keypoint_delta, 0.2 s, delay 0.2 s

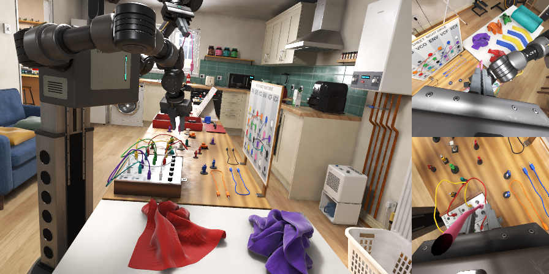R -86 229 1078, 11 89 44, 97 0 -24, 24. L -84 -121 1060, 42 71 -57, -81 0 -59, 2. Base. Camera 1215, 2 23 97, 100 -10 0

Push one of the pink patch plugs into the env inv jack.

R500500500523500494476500506 L500500500503500502496500497 B500500500
